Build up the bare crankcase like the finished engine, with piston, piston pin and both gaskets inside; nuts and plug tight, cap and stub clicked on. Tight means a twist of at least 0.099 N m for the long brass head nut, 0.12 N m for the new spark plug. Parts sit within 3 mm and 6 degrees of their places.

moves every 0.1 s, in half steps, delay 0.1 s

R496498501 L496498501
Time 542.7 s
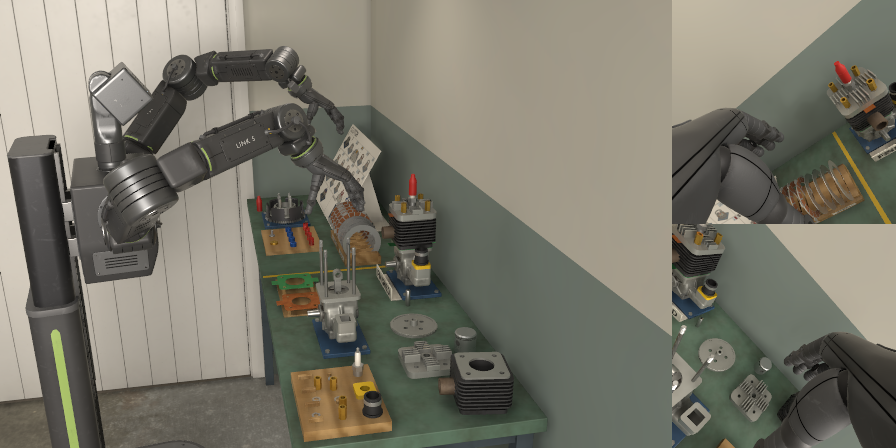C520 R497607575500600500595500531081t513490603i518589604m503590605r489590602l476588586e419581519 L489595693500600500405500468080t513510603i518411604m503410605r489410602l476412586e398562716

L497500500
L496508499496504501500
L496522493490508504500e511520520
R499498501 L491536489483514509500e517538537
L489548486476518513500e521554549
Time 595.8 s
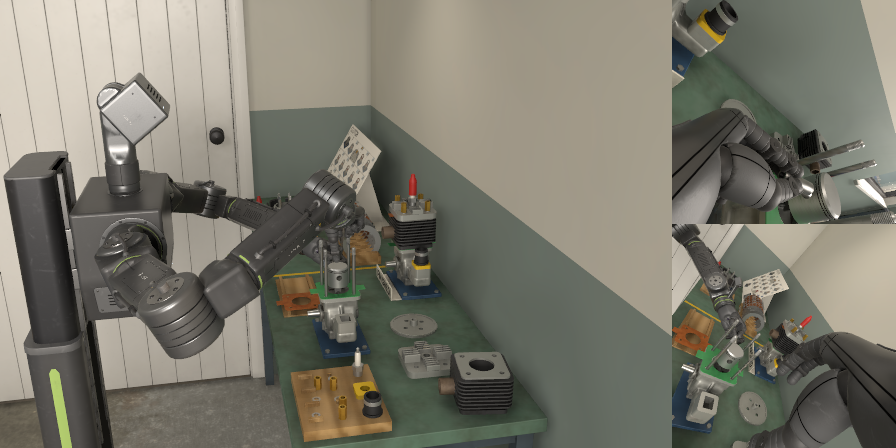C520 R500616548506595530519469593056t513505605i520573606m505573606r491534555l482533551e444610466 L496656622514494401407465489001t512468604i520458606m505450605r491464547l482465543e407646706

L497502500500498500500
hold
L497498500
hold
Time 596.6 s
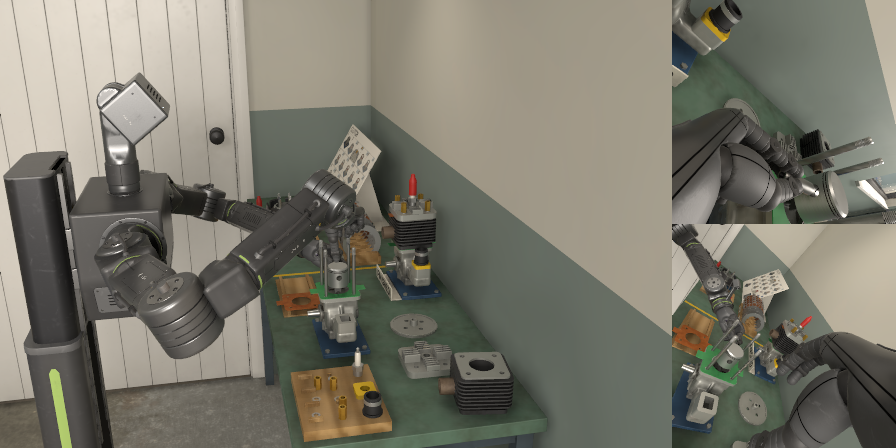C520 R500616548507595530519469593056t513505605i520573606m505573606r491534555l482533551e444610466 L496657622515494401407465488001t512468604i520458606m505450605r491464547l482465543e406649705

L499498499e487550479
L497496494510496501500e497518492
L497492492523492503500
L497488492524492501500e513484504
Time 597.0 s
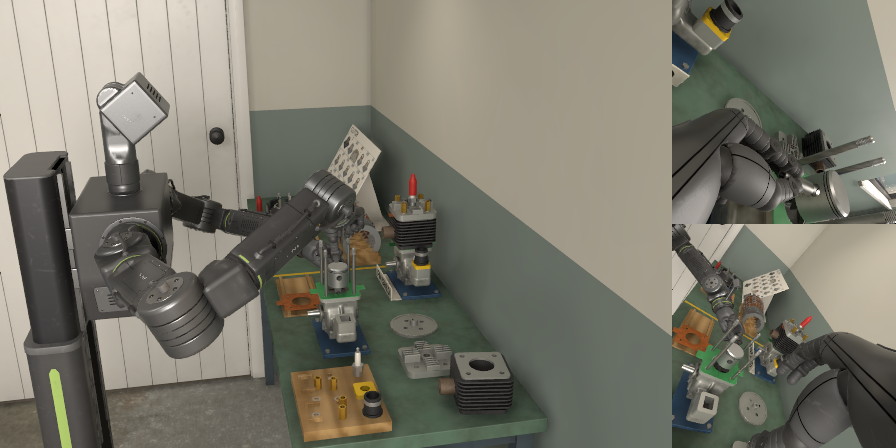C520 R500616548507595530519469593056t513505605i520573606m505573606r491534555l482533551e444610466 L496657621516499401408465485001t512468604i520458606m505450605r491464547l482465543e405653703

L500492492514494500500e508496500
L500496492e508502497
L500498492
L497500492
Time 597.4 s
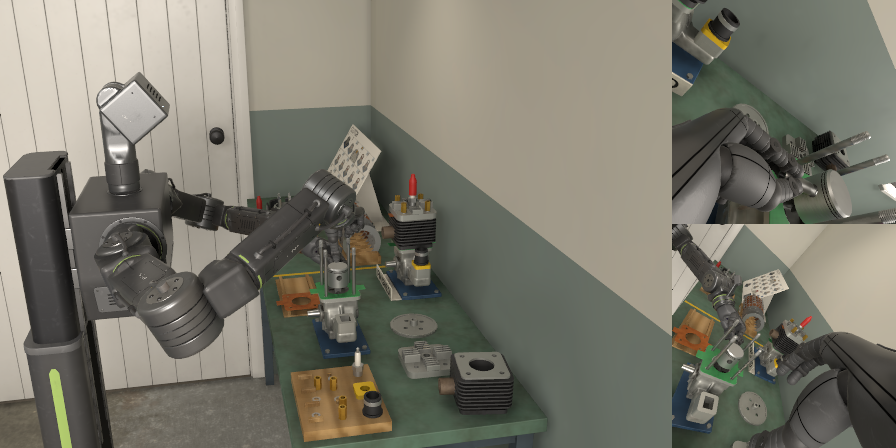C520 R500616548507595530519469593056t513505605i520573606m505573606r491534555l482533551e444610466 L496656620519505402408466480001t512468604i520458606m505450605r491464547l482465543e406653703

L497498492
L497500492
L500498492
L500498492
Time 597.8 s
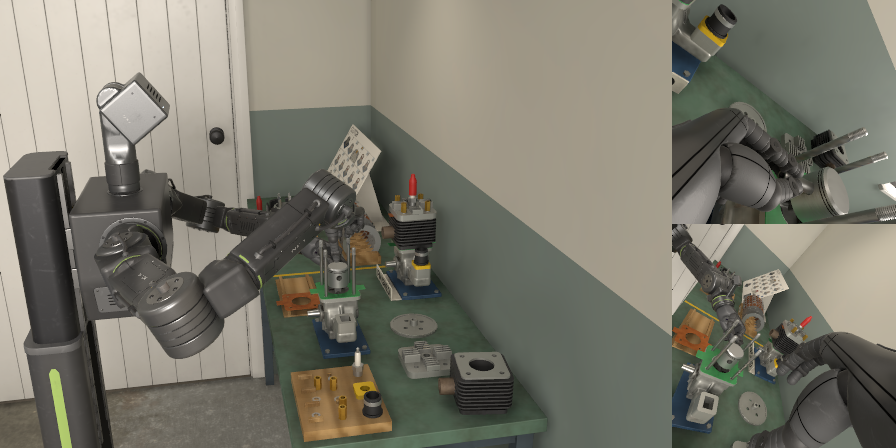C520 R500616548507595530519469593056t513505605i520573606m505573606r491534555l482533551e444610466 L496656619519505402408466480001t512468604i520458606m505450605r491464547l482465543e407654702

L500498492
hold
hold
hold
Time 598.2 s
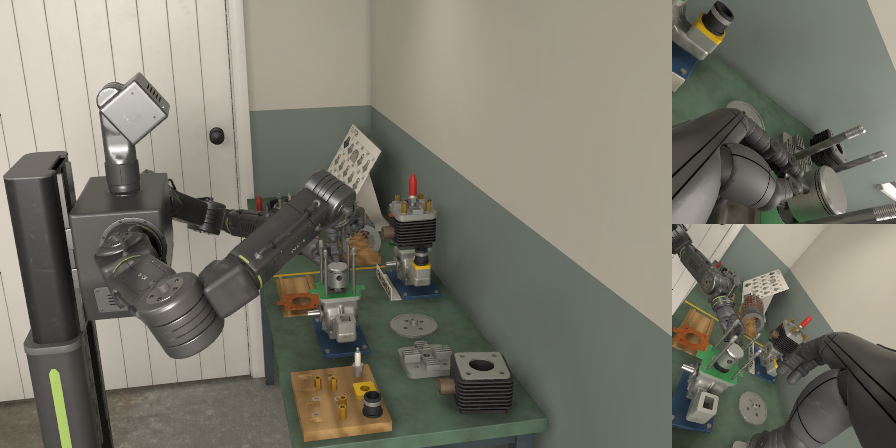C520 R500616548507595530519469593056t513505605i520573606m505573606r491534555l482533551e444610466 L497656617519505402408466480001t512468604i520458606m505450605r491464547l482465543e407655701

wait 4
L496500499
hold
hold
hold
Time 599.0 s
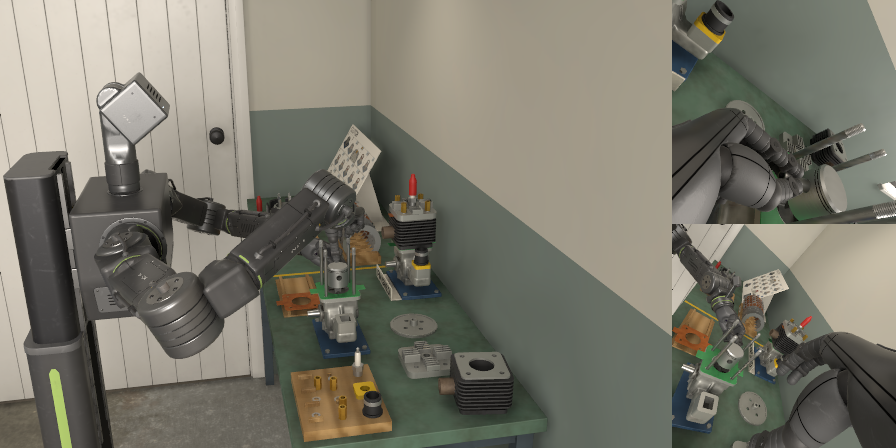C520 R500616548507595530519469593056t513505605i520573606m505573606r491534555l482533551e444610466 L496656617519505402408466480001t512468604i520458606m505450605r491464547l482465543e407655701

L500498494
L501498490
L500498486
L499498484
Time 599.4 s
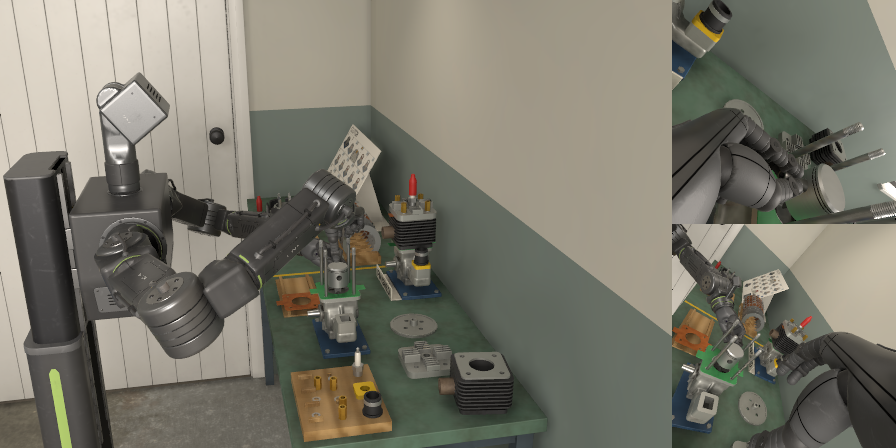C520 R500616548507595530519469593056t513505605i520573606m505573606r491534555l482533551e444610466 L497656616519505402408466480001t512468604i520458606m505450605r491464547l482465543e408656700

L500498483
L500500483t499492497m499508495
L500500486t499494498i500499500m500507497
L500500489t499495499m500506498
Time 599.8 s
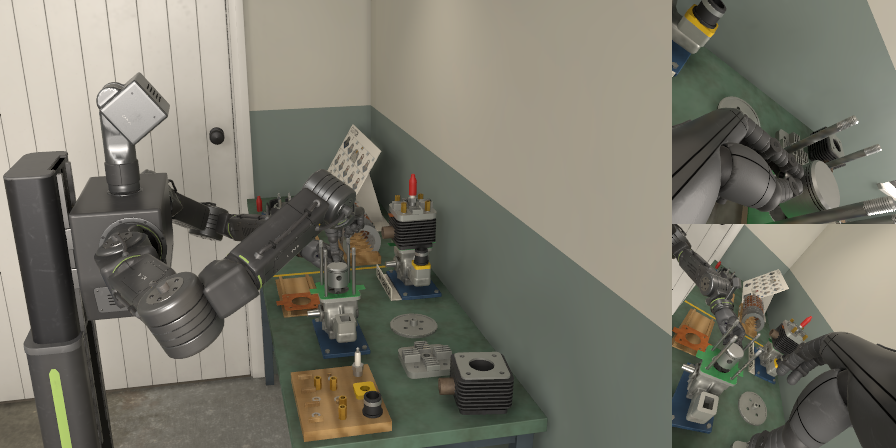C520 R500616548507595530519469593056t513505605i520573606m505573606r491534555l482533551e444610466 L497656613519505402408466480001t512468604i520458605m505450605r491464547l482465543e410659698

L499498493t500498500i500499500m500502500
Lt500500499m500499500
Lt500500499i500498501
Lt500501500i500497501m500498500
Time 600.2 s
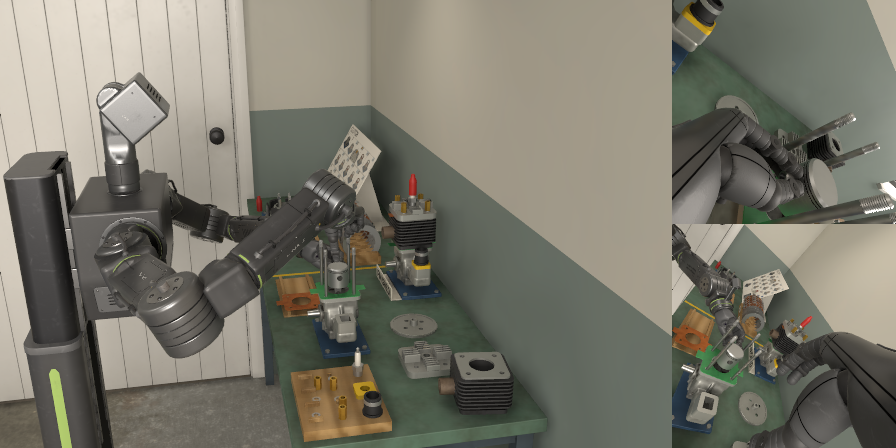C520 R500616548507595530519469593056t513505605i520573606m505573606r491534555l482533551e444610466 L497656613519505402408466480004t513470604i519458605m505449606r491464547l482465543e410659698

Lt500502500i500496501m500498500
Lt500506500i501490500m500494499r500501501l500501501
Lt500506500i501485499m500492500r500501504l500500502
Li501481498m500492500r500501503l500501503
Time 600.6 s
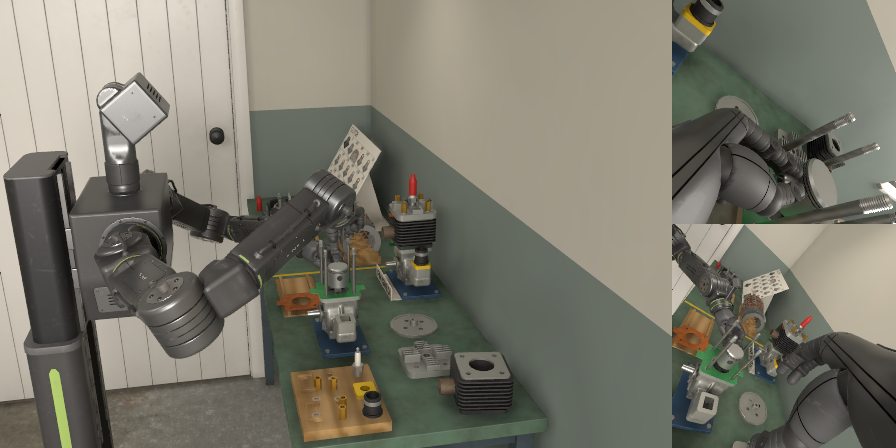C520 R500616548507595530519469593056t513505605i520573606m505573606r491534555l482533551e444610466 L497656613519505402408466480012t512474604i520452605m505446604r491465548l481465544e410659698

L500500497t500502500i500489499m500492501r500501506l501502505
L500500500i500499500m500492501
L501502510m500492501r500501504l500500502
L499500521i500502501r500500502l500500501
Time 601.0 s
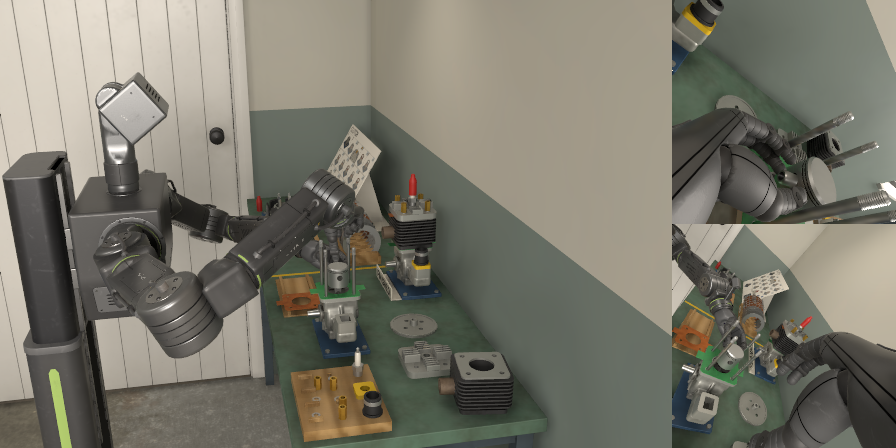C520 R500616548507595530519469593056t513505605i520573606m505573606r491534555l482533551e444610467 L497656613519505402408466480020t512476604i520444605m505443604r491466554l482467549e410659698

L496500535m500493502l500500501
L493498541m500501501
L493498535m500506500
Lm500508499l501500501
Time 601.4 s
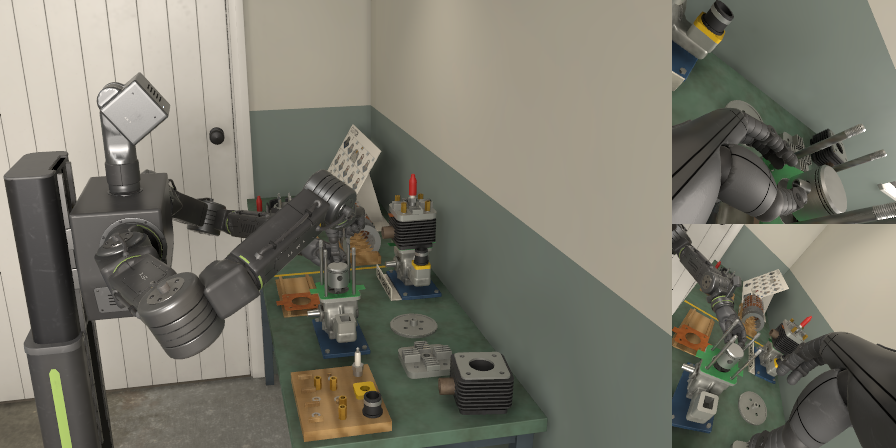C520 R500616547507595531519469593056t513505605i520573606m505573606r491534555l482533551e444610466 L496656619519505402408466480021t512476604i520445605m505440606r491466555l482467549e407654702

hold
Lm500503500
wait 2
Lt512496500i501491501m500496502r500500501
Lt533480493i503466498m501476504r500502512l500501505
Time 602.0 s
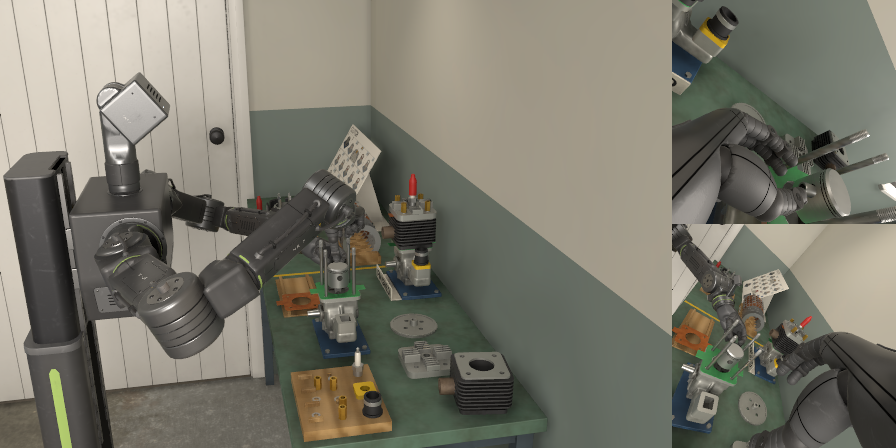C520 R500616548507595530519469593056t513505605i520573606m505573606r491534555l482533551e444610466 L496656620519505402408466480019t513476604i520445605m505445605r491466555l482467550e406653702

Lt542464480i503451489m500449497r498480539l497494524
Lt531453467i502447477m499439484r493438541l490467537
Lt504451462i500469482m498450476r494412512l483436520
Lt490466473i499485488m498473481l484439501
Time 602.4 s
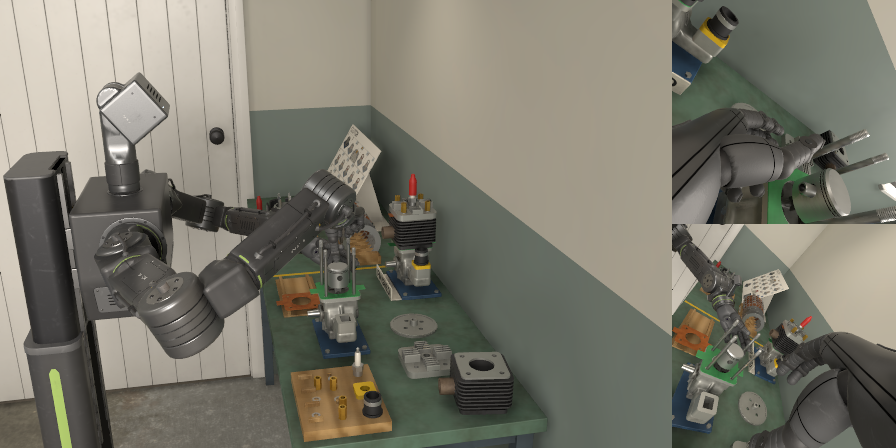C520 R500616548507595530519469593056t513505605i520573606m505573606r491534555l482533551e444610466 L496656620519505402408466480035t558438582i523391592m505389600r488432601l476453583e406653702

Lt493485487i499494494m499493495r500473488l492462488
Lt499500500i497505505m499508507r501496497l499487490
Lt499513509i492532520m499541519r501518511l502502501
Lt491524512i493561523m500576501r503560509l507533512
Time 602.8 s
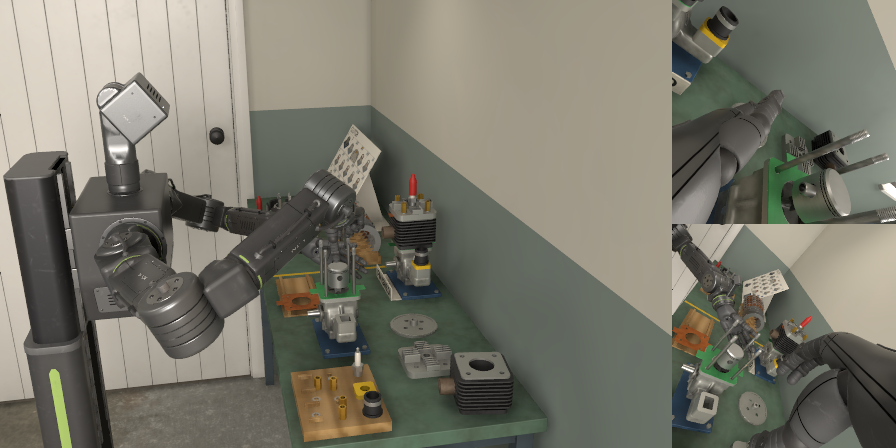C520 R500616548507595530519469593056t513505605i520573606m505573606r491534555l482533551e444610466 L496656620519505402408466480020t551415563i521386588m503379593r486384588l465401576e406653702

Lt480534508i496569512m502576473r505579480l513561497
Lt472536497i499545502m502549460r505562459l514559474
Lm502517471r503526460l505535464
Lt487516497l504510476
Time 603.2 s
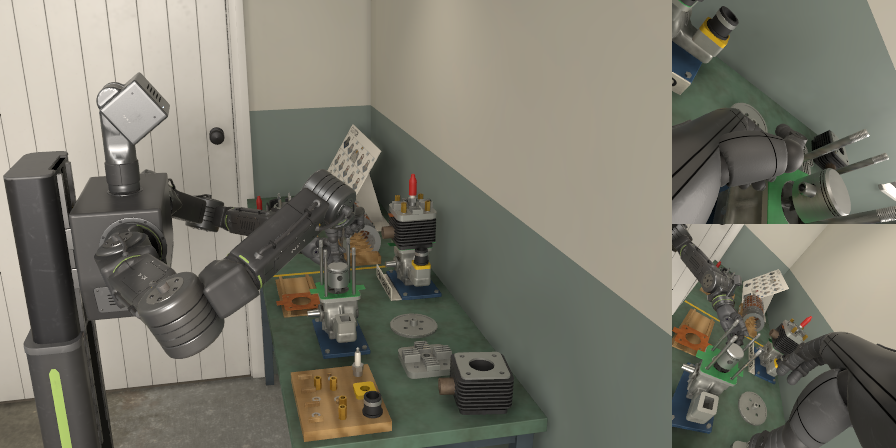C520 R500616548507595530519469593056t513505605i520573606m505573606r491534555l482533551e444610466 L496656620519505402408466480000t527451572i514454606m505462571r491465567l477465567e406653702

Lt495505497m500501494r500500494l503500493
L499500499t497503499i500504499l501500497
L499502490t498502498
L499506482
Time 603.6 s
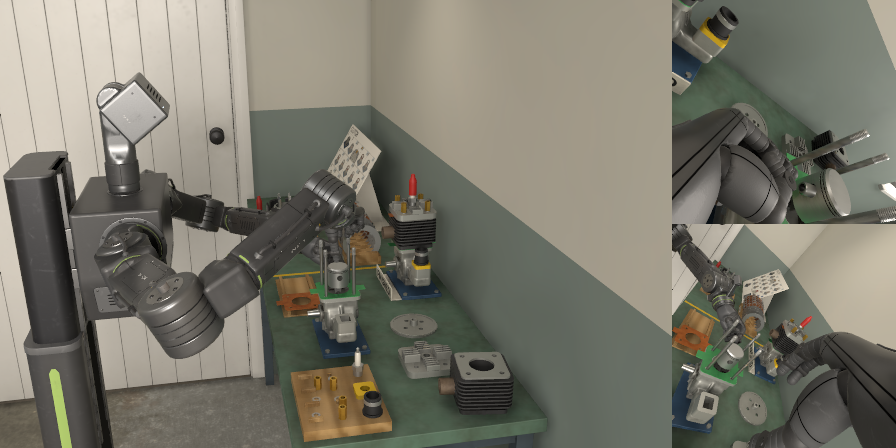C520 R500616548507595530519469593056t513505605i520573606m505573606r491534555l482533551e444610466 L496656620519505402408466480000t519461568i514457605m505463563r491466556l481468552e406654702

L499504476
L500502475i500501500
L500500477
L500500480
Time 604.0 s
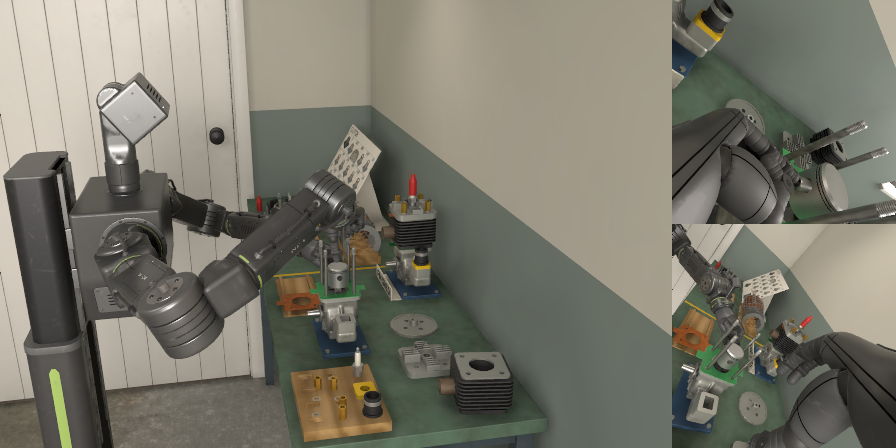C520 R500616548507595530519469593056t513505605i520573606m505573606r491534555l482533551e444610466 L497657615519505402408466480000t518463567i514460605m505463562r491466556l481468550e408658699

L500500486
L499498487
L500498492
L499498493
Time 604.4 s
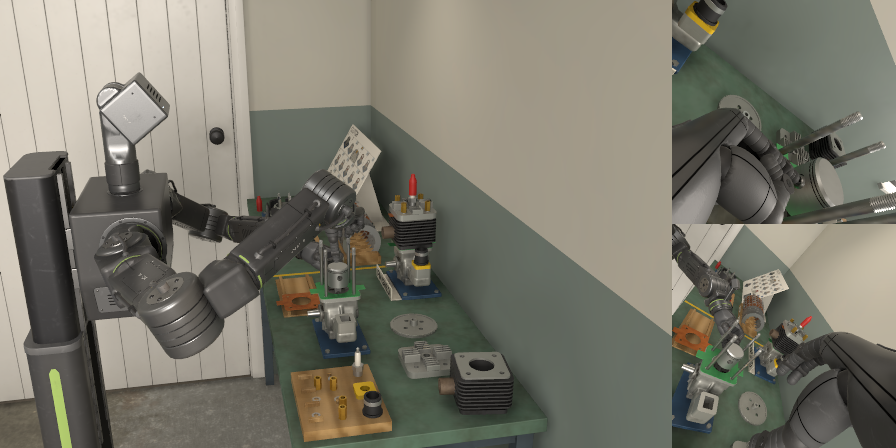C520 R500616548507595530519469593056t513505605i520573606m505573606r491534555l482533551e444610466 L497657613519505402408466480000t518463567i514460605m505463562r491466556l481468550e409660698

hold
hold
hold
L496498513
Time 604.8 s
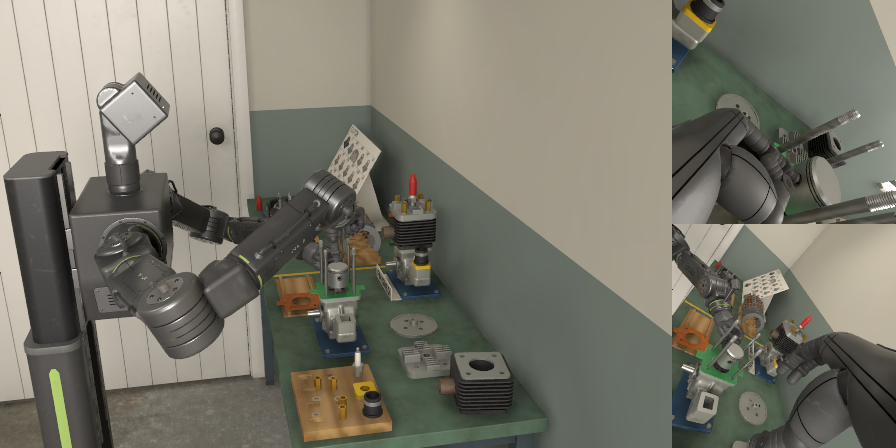C520 R500616547507595530519469593056t513505605i520573606m505573606r491534555l482533551e444610466 L497657612519505402408466480000t518463567i514460605m505463562r491466556l481468550e410660697

L493498530
L490498550
L489492559
L490464547e483442534
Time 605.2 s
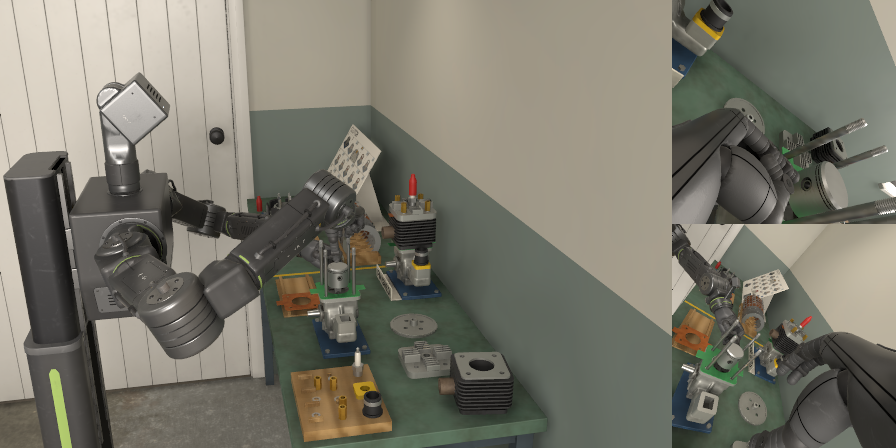C520 R500616547507595531519469593056t513505605i520573606m505573606r491534555l482533551e444610466 L496657619519505402408466480000t518463567i514460605m505463562r491466556l481468550e406654702

L494428525e500452523
L497394506e516456516
L499378499
L497378500
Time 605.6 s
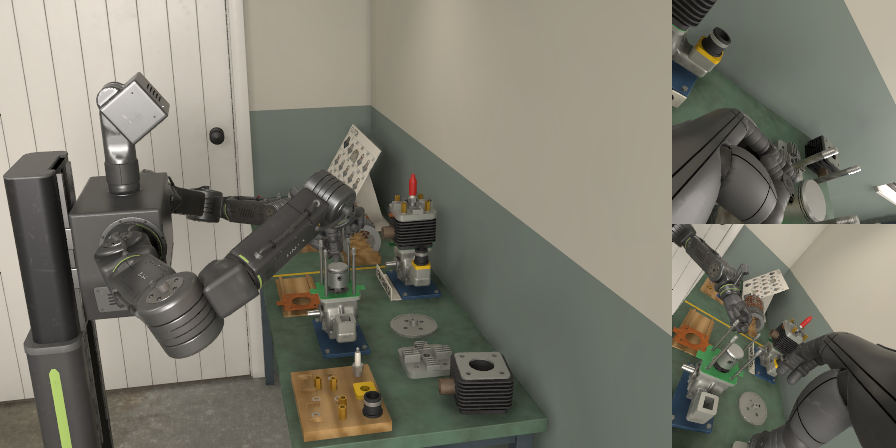C520 R500616548507595530519469593056t513505605i520573606m505573606r491534555l482533551e444610466 L495642622519505402408466480000t518463567i514460605m505463562r491466556l481468550e407646705

L497388500
L497426500
L497462500
hold
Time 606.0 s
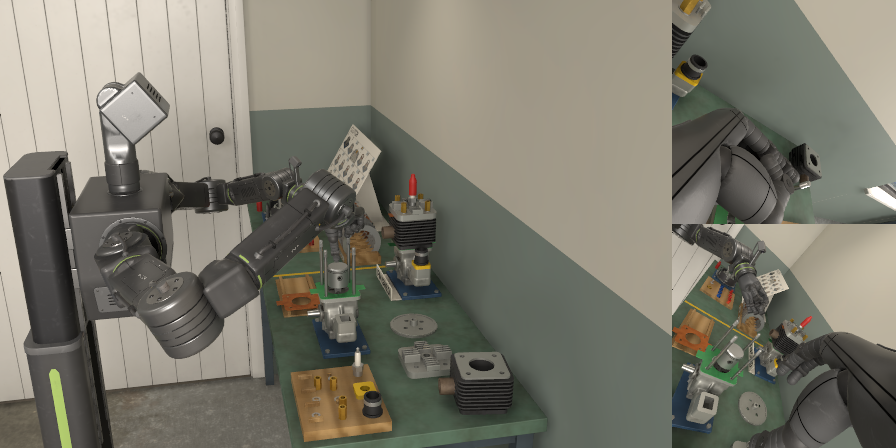C520 R500616548507595530519469593056t513505605i520573606m505573606r491534555l482533551e444610466 L495627622519505402408466480000t518463567i514460605m505463562r491466556l481468550e411642706

hold
hold
B501500500
B508499499
B521497499
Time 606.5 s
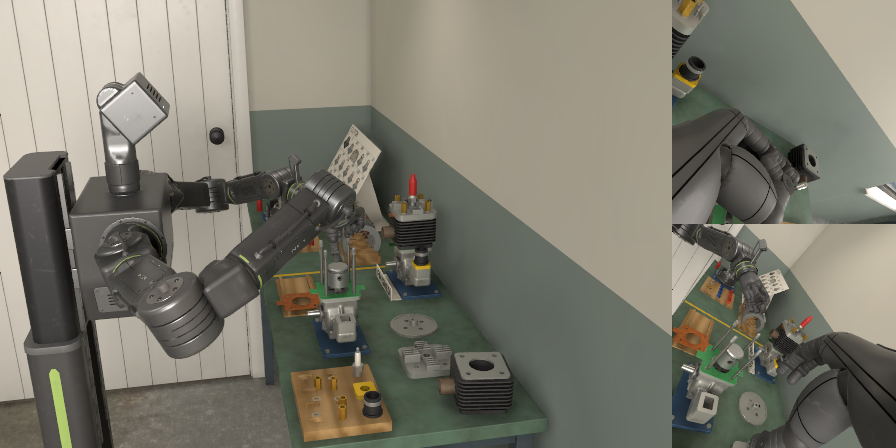C520 R500616548507595530519469593056t513505605i520573606m505573606r491534555l482533551e445610466 L495627622519505402408466480000t518463567i514460605m505463562r491466556l481468550e411642706

B533495499
B536495499
B530496498
B517498499
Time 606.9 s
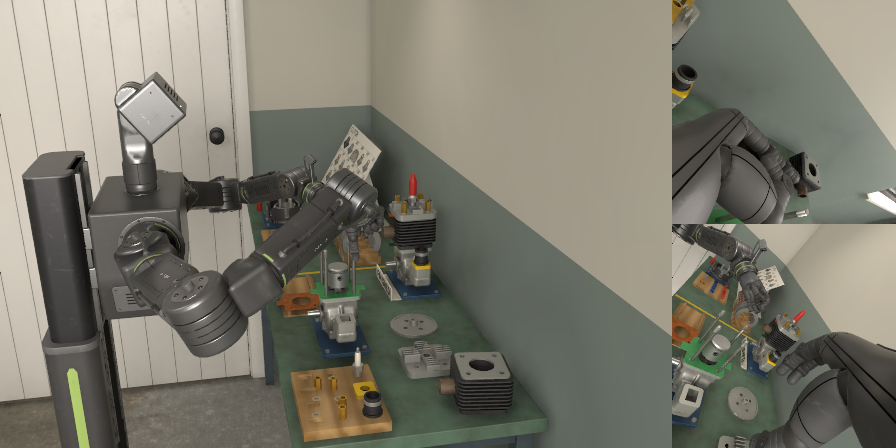C520 R514617548506595530520469593056t513505605i520573606m505573606r491534555l482533551e458610467 L509628622519505402408465481000t518463567i514460605m505463562r491466556l481468550e425642706

hold
hold
hold
hold
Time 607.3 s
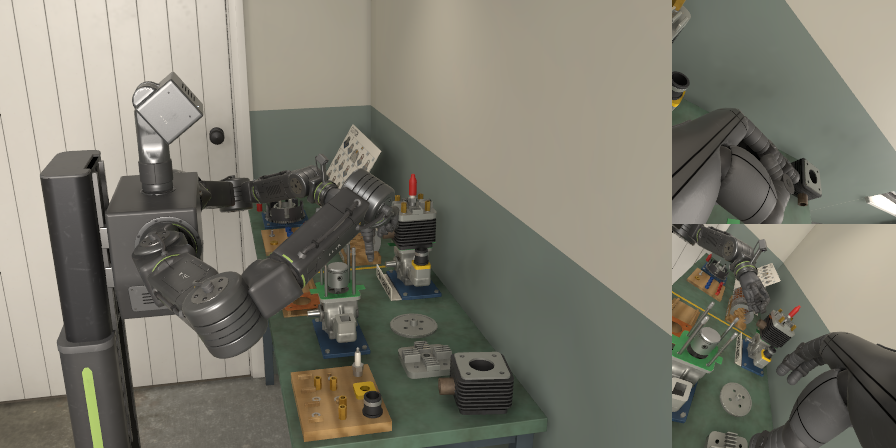C520 R514616548507595531519469593056t513505605i520573606m505573606r491534555l482533551e459610467 L510626622519505402408466481000t518463567i514460605m505463562r491466556l481468550e426642707

hold
hold
hold
hold
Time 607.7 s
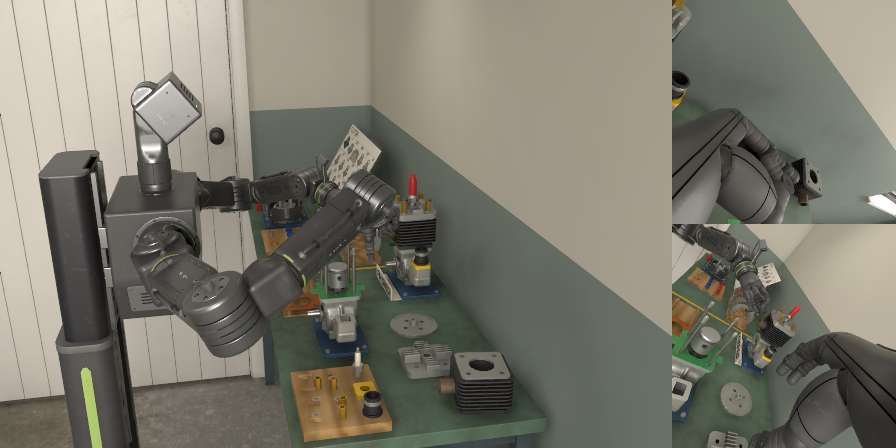C520 R516617548507595530520469593056t513505605i520573606m505573606r491534555l482533551e459610467 L511627622518505402408466481000t518463567i514460605m505463562r491466556l481468550e426642707

hold
hold
hold
Rt500499500i499502500m500501500
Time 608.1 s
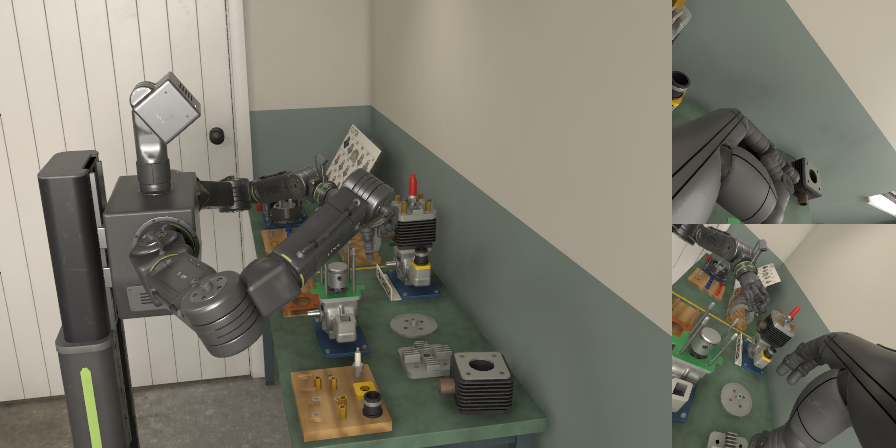C520 R515616548507595530520469593056t513505605i520573606m505573606r491534555l482533551e459610467 L511627622519505402408466481000t518463567i514460605m505463562r491466556l481468550e427642707

Rt500495500i499507500m500504500r500498507l501500502
Rt500489500i498512500m499510500r499505529l501499517
Rt500486499i498513499m498513500r497532545l498516537
Rt500489498i498509498m498512499r497556538l493543536
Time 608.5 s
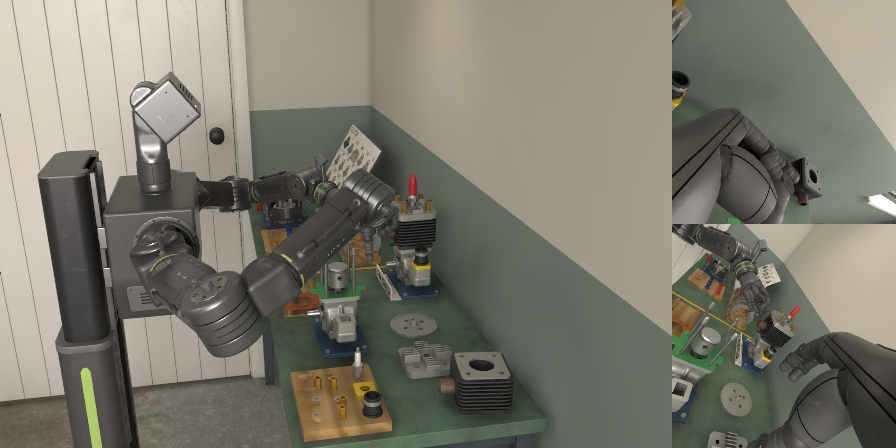C520 R515616548507595530520469593076t513495605i518585605m504582606r491538584l483532569e459610467 L511627622519505402408466481000t518463567i514460605m505463562r491466556l481468550e426642707

Ri499504499r498546519l492553519
Rr501528502l496537502
Rm500501500r501511498l500518495
Rt500505501i500499500m500497500r501502499l501497501
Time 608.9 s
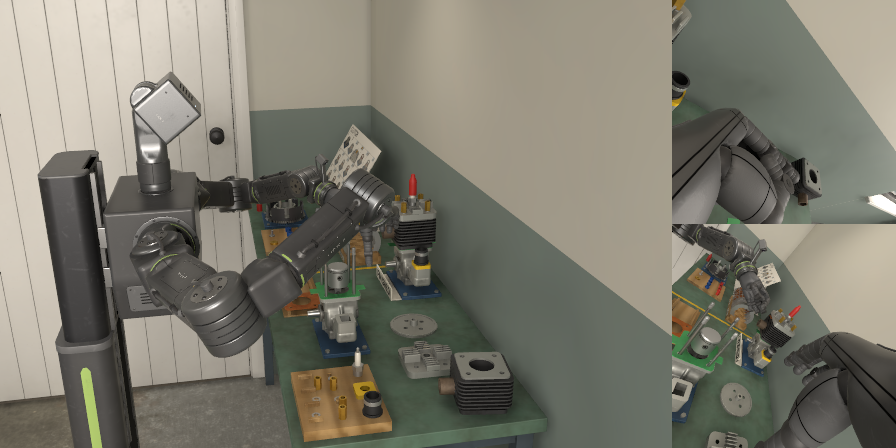C520 R515616548507595530520469593081t513489603i517588604m503589605r489586603l476583588e459610467 L511627622519505402408466481000t518463567i514460605m505463562r491466556l481468550e427642707

R514512497496512501500t500512501i500494501m500492500r500493499l501491503 L493496507508508500500
R534530494489524503500t500516501i500489500m500487500r500489500 L487492516520516500500
R552546493484536504500t500513500i500491499m500487500r500488500l500492502 L482488524530524499500
R559552491483540506500t500512500i500494499m500487500r500488500l500493501 L480486525534528497500
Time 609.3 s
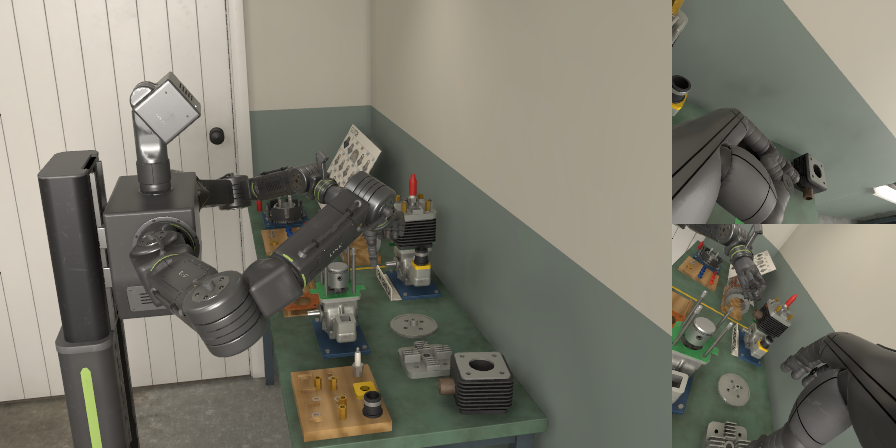C520 R520621547508597525530474592060t513504604i517577606m503577605r489577602l477574591e460610468 L509626624511514402407467484000t518463567i514460605m505463562r491466556l481468550e426638708

R561552490484542507500t500507500i500493499m500488500r500488500l500494500 L479486527534528497500
R561552490484540507500t500507500i500488500m500490500r500494500l500496500 L477486525534528494500
R559552489483540509500t500505500m500495500r500495500l500497500 L476486524533528493500
R561552490483542509500i500495500m500497500r500497500 L477486523533530490500
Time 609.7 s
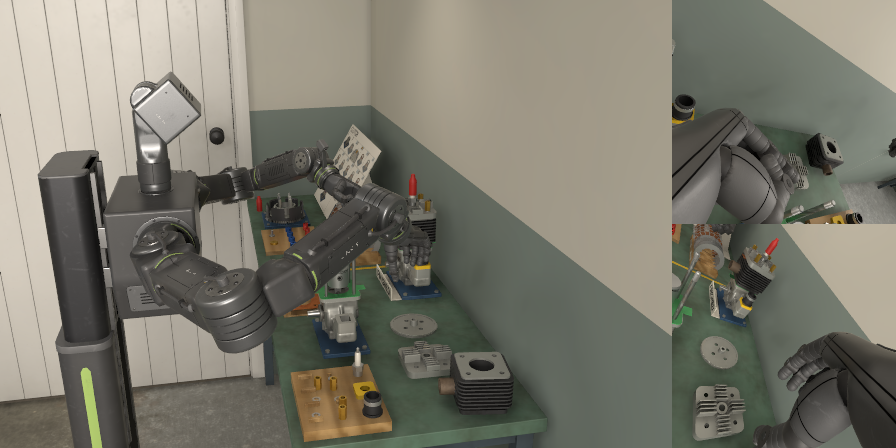C520 R531630545508599514553484583040t513513604i517566605m503565605r489567602l477567592e464610470 L505625629496534406404472494000t518463567i514460605m505463562r491466556l481468550e427635708

R561552490484542510500t500503500 L479486524533530490500
R562554489486542511500t501519496i500491499m500494499e538492530 L479488524531528489500
R562554489487542513500t500502500i500499500m500499500e538488532 L479488524531528486500
R562552489487542513500t500497500m500501500 L477488523530528484500
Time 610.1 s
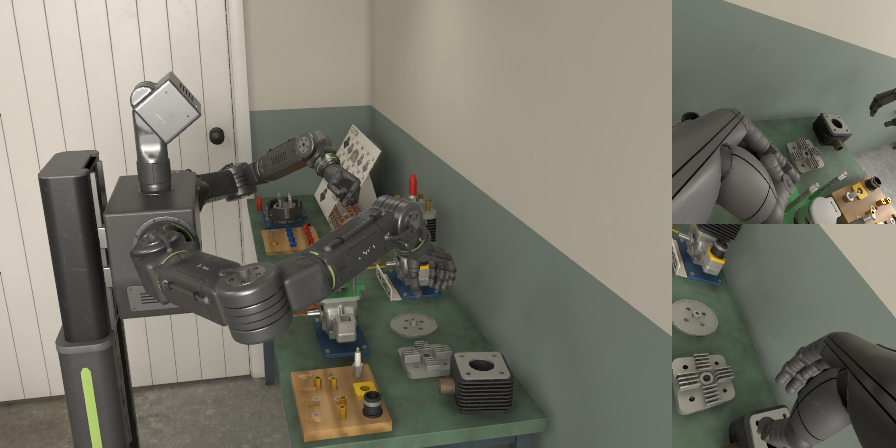C520 R542640543502600503573496569024t513524603i517560605m503561604r489564602l477566592e470609475 L501623633483552416403478506000t518463567i514460605m505463562r491466556l481468550e429632708

R562552489489542511500 L477488523530528484500
R564552490489540511500 L477488523528526483500e503476503
R562554489490540513500 L477488523528526480500e499470504
R562552489490542516500 L476488524527528479500e494464506
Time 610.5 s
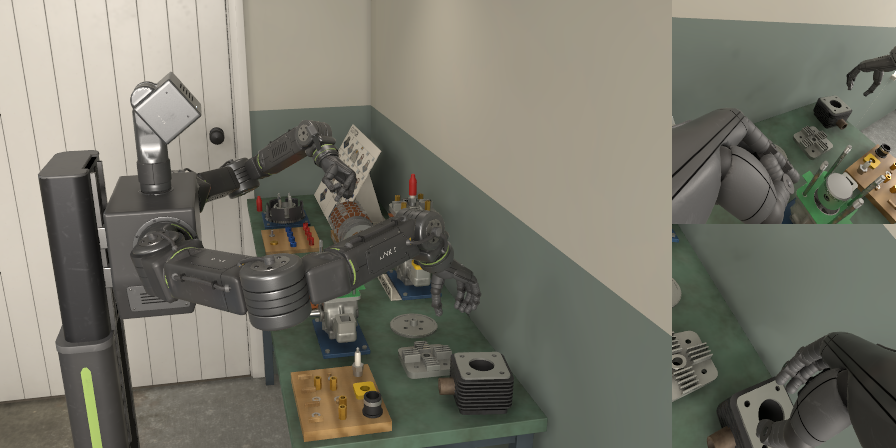C520 R553649541494600497587506549036t513516604i517564605m503564605r489564602l477566592e478608482 L498622638477568430403486519000t518463567i514460605m505463562r491466556l481468550e430628708

R562554489492542517500 L475488523527528479500e490466507
R564554487493542516500 L475490523525528477500e487466507
R564554487494542517500 L475490523524528476500e483470509
R562554486496542516500 L475488523523528475500e480472509
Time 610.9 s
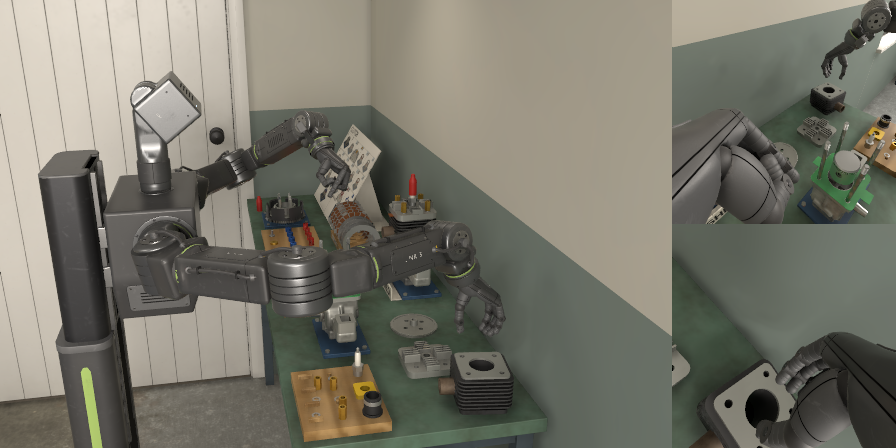C520 R564658539483598496595518526036t513515604i517564605m503564605r489564602l477566592e486609493 L494621642477581446406495533000t518463567i514460605m505463562r491466556l481468550e427622710

R561552487496540516500 L475488523520526475500e475476511
R558548487497538514500 L475488523518526473500e475482509
R541536490497528511500 L475490523517526472500e473490507
L475490523516528470500
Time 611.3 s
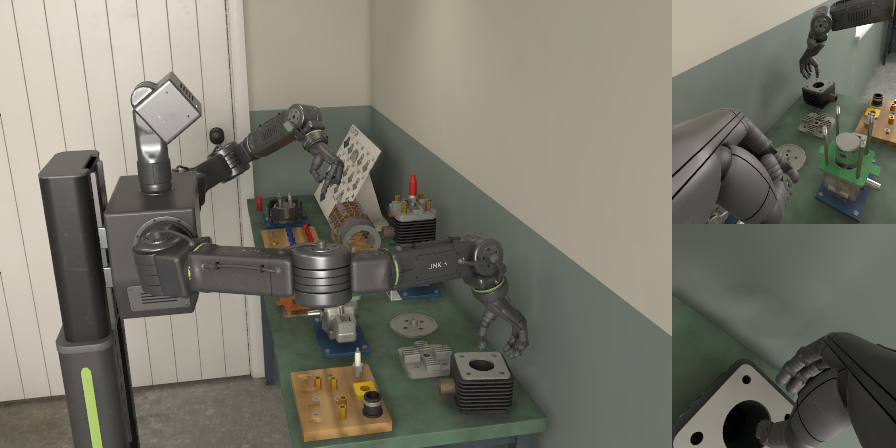C520 R574667537473596499596527504036t513515604i517564605m503564605r489564602l477566592e494613507 L490619647483590459412505548000t518463567i514460605m505463562r491466556l481468550e422619711

L473490524516528470500
L472490523514528469500
L472490523513526467500
L473492524510526467500
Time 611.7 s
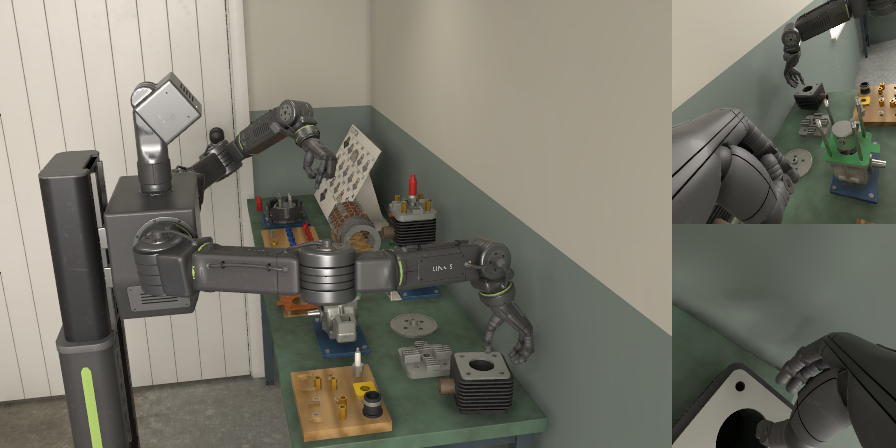C520 R575667537472596499596528502036t513515604i517564605m503564605r489564602l477566592e494614509 L486618651494595470424516563000t518463567i514460605m505463562r491466556l481468550e416618713

L473492524508528469500
L473492524507528467500
L473492524506528469500
L473492524504526467500
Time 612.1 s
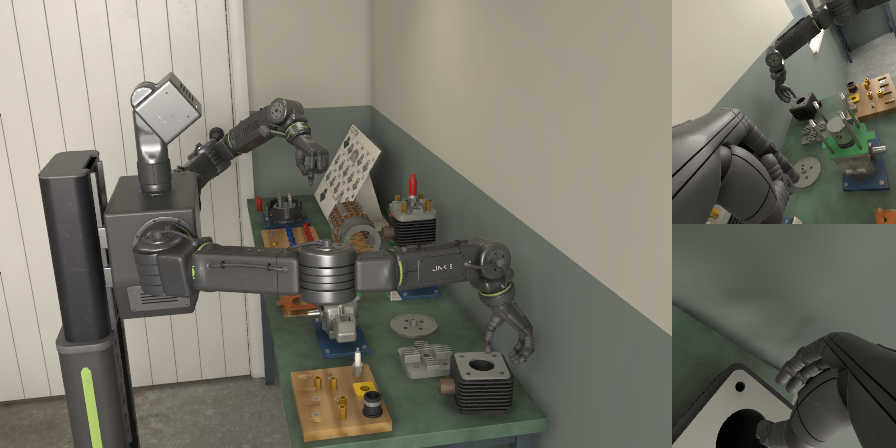C520 R575667537472596499596528502036t513515604i517564605m503564605r489564602l477566592e494614509 L482617656509596474439526575000t518463567i514460605m505463562r491466556l481468550e407618714

L479494518501520476500
hold
hold
R500500500
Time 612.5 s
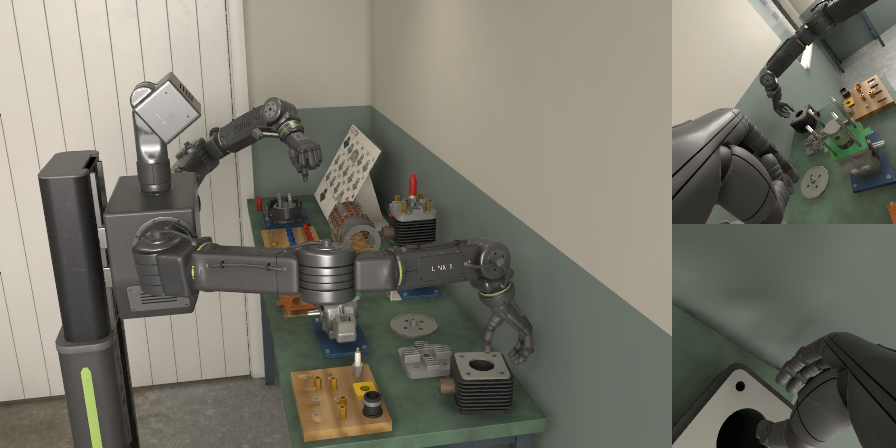C520 R575667537472596499596528502036t513515604i517564605m503564605r489564602l477566592e494614509 L479616658517595473449531580000t518463567i514460605m505463562r491466556l481468550e402617714

hold
hold
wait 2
R497498497
R496498496 L499498499501500499500
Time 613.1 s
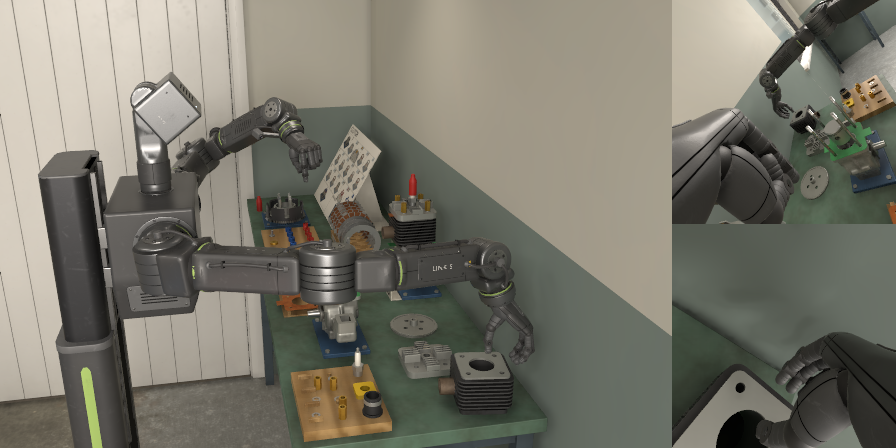C520 R575668537472596499596528502036t513515604i517564605m503564605r489564602l477566592e494614509 L479616658516595473449531580000t518463567i514460605m505463562r491466556l481468550e402617714

hold
hold
hold
R499508499
R497520497
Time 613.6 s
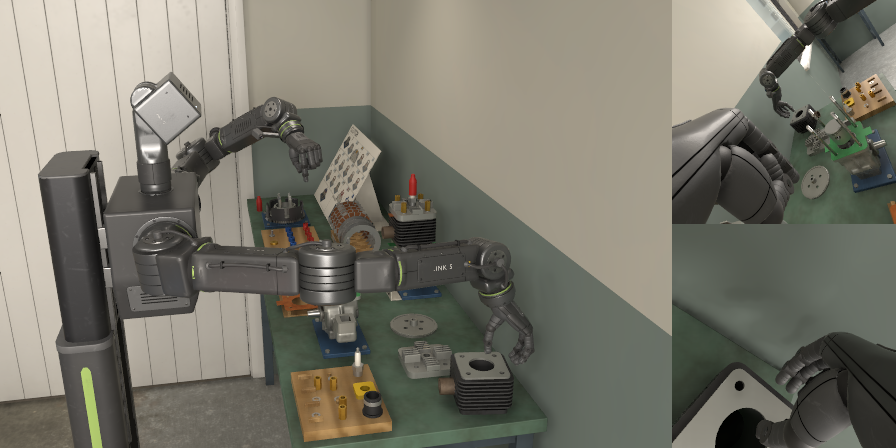C520 R575667536472596499596528502036t513515604i517564605m503564605r489564602l477566592e494614509 L480616658517595474449531580000t518463567i514460605m505463562r491466556l481468550e402617714

R496532499
R496536499
R497532500
R499526499
